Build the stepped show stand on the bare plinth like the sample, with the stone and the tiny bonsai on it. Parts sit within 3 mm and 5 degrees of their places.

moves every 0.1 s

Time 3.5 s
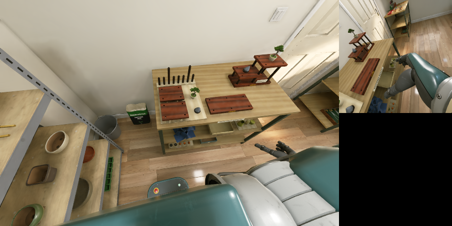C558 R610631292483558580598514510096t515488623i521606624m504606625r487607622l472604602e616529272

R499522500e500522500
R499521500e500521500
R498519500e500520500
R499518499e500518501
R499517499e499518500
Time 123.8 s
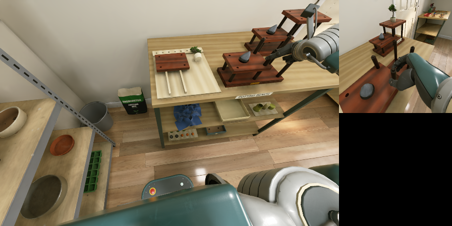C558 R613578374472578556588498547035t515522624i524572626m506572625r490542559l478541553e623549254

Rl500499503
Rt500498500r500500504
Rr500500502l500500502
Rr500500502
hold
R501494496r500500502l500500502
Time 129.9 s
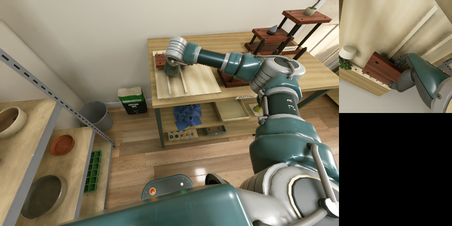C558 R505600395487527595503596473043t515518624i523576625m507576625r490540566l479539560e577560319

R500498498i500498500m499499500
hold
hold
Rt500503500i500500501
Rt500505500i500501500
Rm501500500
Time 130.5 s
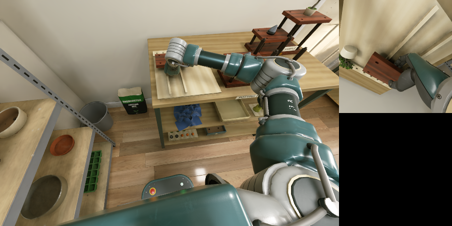C558 R505600395487526596503596474040t515521624i524577626m506576626r490540566l479539560e577560318

Rt500504500
Rt500504500
Rt500504500
Rt500504500i500500501
Rt499503500i500500501
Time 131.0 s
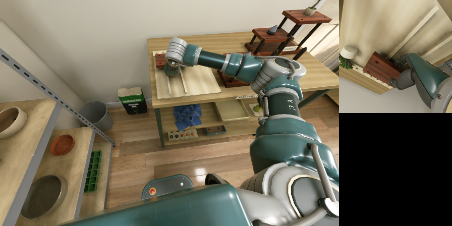C558 R505600395487526596503596474036t516527624i524578626m507578626r490540566l479539560e577560318

Rt499503500i500499500
Rt500503500i500499499
Rt500503500
Rt500503500
Rt500503500
Rt500503500i500500501
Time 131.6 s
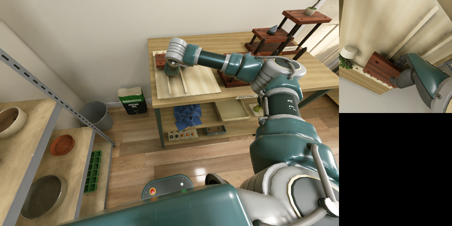C558 R505600395487526596503596474031t515532624i524578625m507578626r490540566l479539560e577560318

Rt500503500i500500501
Rt500503500i500499500
Rt500503500i500499499
Rt500503500
Rt500503500
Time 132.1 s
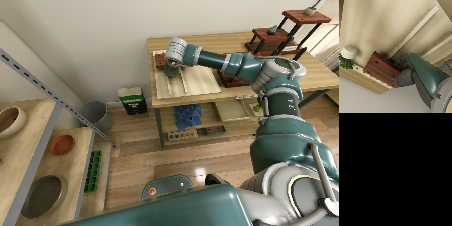C558 R505600395487526596503596474027t515536624i524578625m507578626r490540566l479539560e577560318

Rt500503500
Rt500503500
Rt500503500
Rt500503500
Rt500503500
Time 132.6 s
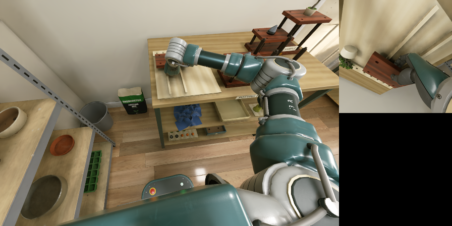C558 R505600395487526596503596474023t516540624i524578625m507578626r490540566l479539560e577560318

Ri500500501
Rt500507497i500495500m499494498l500500499
Rt502519490i499488498m499487496r500500497l500500497
Rt504530483i498482496m499481494l501500497
Rt504528483i498483496m500483494r500500497
Rm500483494r500500497l501501497
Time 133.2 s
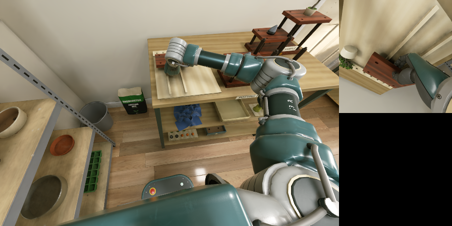C558 R505600395487526596503596474010t516549621i523574625m506574625r490540563l479539557e577560318

R499498498502500501500m499482494r500500497
R499495497508500501500
R499491495515500502500r500500497l500500498
R500487494518500503500
R503483493518500503500m500485495r500501497l500500498
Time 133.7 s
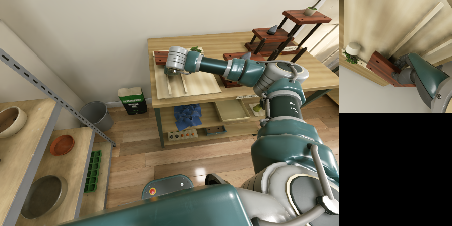C558 R505597394487509599500600490010t517548622i523574625m505572624r491540559l479540554e581563316

R511475494513500502500
R520467495507500501500e522488488
R527462495r499501499l500501499e525481486
R528462495502500500500e524481485
R528463495
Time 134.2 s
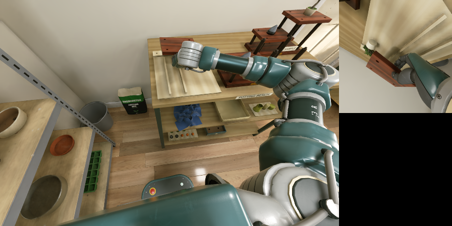C558 R516580391487497599498600503010t517548622i523574625m505572624r490541557l479541552e592556310

R528463496t502528483r500502499l500501499
R530464495
R532467494
R535470494
R538474494
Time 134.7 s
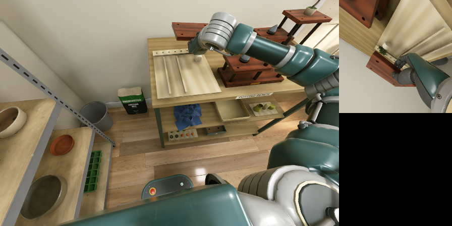C558 R533562389486497599498600503010t516548622i523573625m505572624r490543556l478542551e603550299

R540478493502500500500
R542482493
R543487493
R544491493
R545495492502501500500
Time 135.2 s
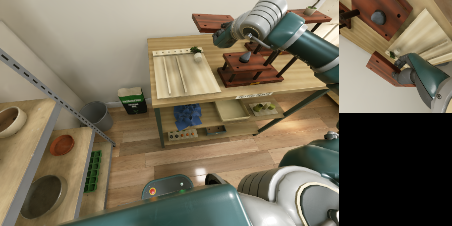C558 R555554386486495599498600505010t516548622i523573625m505572624r490543556l478542551e614549282

R545497492
R545498492t501527483
R545499492
R545500492501500500500
R545499492
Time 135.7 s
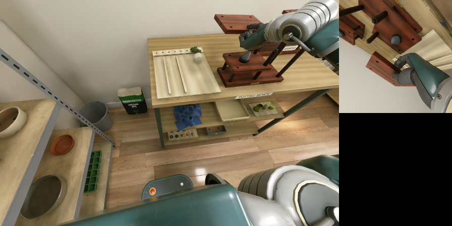C558 R580554382487494599498600506010t516548622i523573625m505572624r490543556l478542551e621549265

R545498492
R545499492501500500500
R545499492
R545498492e503501481
R545498492502500501500e503502484
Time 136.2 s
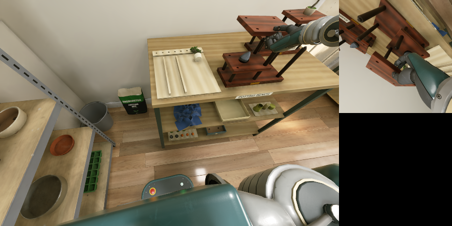C558 R604553379487493599498600507010t516548622i523573625m505572624r490543556l478542551e623548252

R545499492e502503487
R544499492
R541502492
R532508494
R520514496
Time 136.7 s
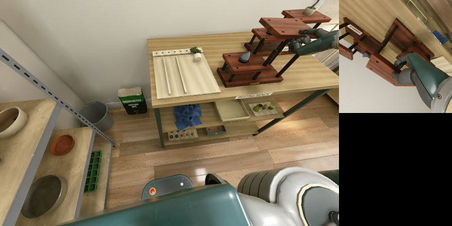C558 R627556376487492599497600508010t516548622i523573625m505572624r490543556l478542551e624549247

R508517497
R501515498
R499509498
hold
Rt500527483i500484496
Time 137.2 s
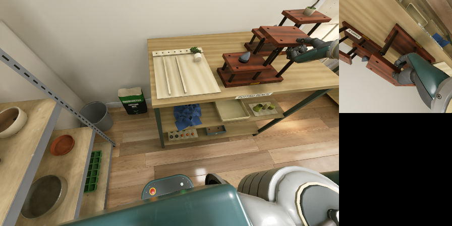C558 R629562375487492599498600508010t516548622i523573625m505572624r490543556l478542551e624549245

hold
hold
Ri499486497
R498498499
R498497499
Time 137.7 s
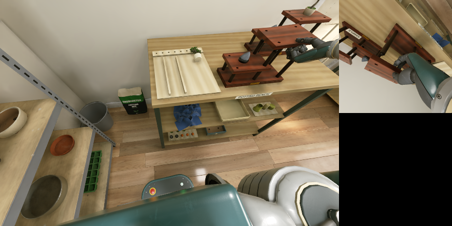C558 R629562375487492599498600508010t514547622i524572624m506573624r490543556l478542551e624549245

Rt503528483m500484495
hold
hold
R500501495500500502500
R502504492500499505500
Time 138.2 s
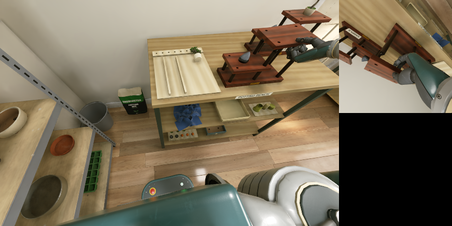C558 R629562375487492599497600508010t514547622i524572624m506573624r490543556l478542551e624549245

R503506493500499504500
R501506496500500502500t504528483i498487497
R499506498500500501500
R499505498
R499504498
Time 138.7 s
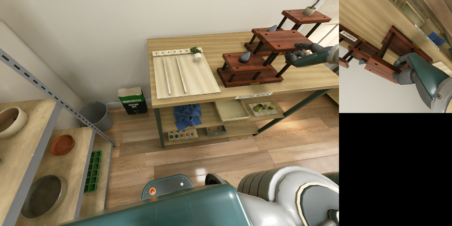C558 R630566373487492599492599507010t514547622i523572624m506573624r490543556l478542551e624549244

R499503498
R499501499
hold
Rt505528483
hold
R499499499500500500500t504522488i499490498m500488497
Rt501508496i500497499m500496499
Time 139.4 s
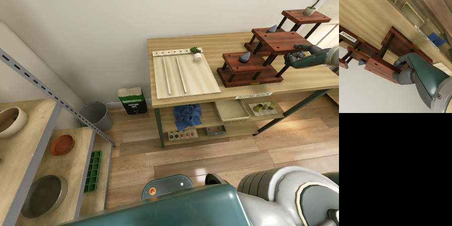C558 R631567373487493599492599506010t514547622i523572624m507573624r490543556l478542551e624549244

Rt500499500i500501500m500501500
hold
Rt500499500i500502500m500502500
Rt500498500i500502500m500502500
Rt500492500i500506500m500506500r500499501l500499501
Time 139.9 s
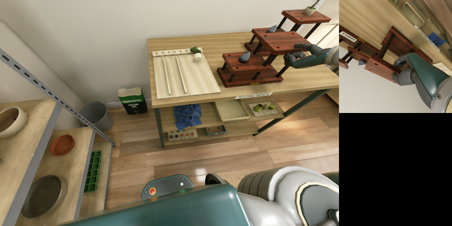C558 R631567373487492599492599507017t514544622i524575624m507576624r490543556l478542551e624549244

Rt500477502i500512501m500511501r500497503
Rt500470502i500517501m500516501r500498506l501498505
Rt500469502i500518501m500518501r500499504l501499504
Rt501479500m500511500r500500503l501498504
Ri500504500m500504500r500500502l500500504
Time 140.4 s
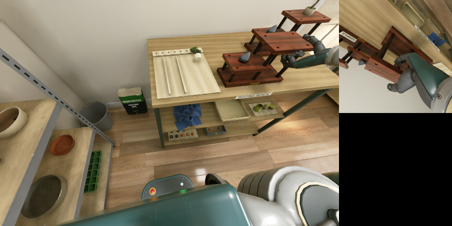C558 R631567373487492599492599507074t515508625i524597626m507596626r490540562l479539556e624549244

Ri500498500m500498500r500500502l500500504
Ri500496500m500497500r500500502
Ri500496500m500496500r500500502
Ri500496500m500496500r500500502
Ri500496500m500495500r500500502
